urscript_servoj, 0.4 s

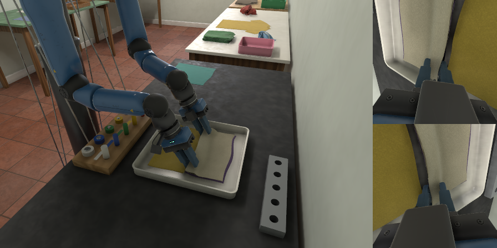R joints 8 0 98 4 -69 -98, 546 -264 31, 50 0 -87, 87 0 50, 20. L joints -40 17 76 -20 -70 -47, 546 -81 31, 50 -1 -87, -87 0 -50, 20. Torso joints 714. Base. Camera 706 -819 594, -25 78 -58, 95 31 0
servoj([0.1351, 0.0036, 1.7127, 0.0703, -1.1996, -1.7174]) # right
rq_move(200) # right
servoj([-0.6946, 0.2985, 1.3318, -0.3415, -1.2284, -0.8276]) # left
rq_move(202) # left
set_torso([0.714])
set_base([0.000, 0.000, 0.0000])

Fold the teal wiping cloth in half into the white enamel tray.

servoj([0.1366, -0.0211, 1.7648, 0.0704, -1.2270, -1.7170]) # right
rq_move(189) # right
servoj([-0.7067, 0.2752, 1.3905, -0.3423, -1.2657, -0.8280]) # left
rq_move(188) # left
set_base([0.000, 0.000, -0.0003])
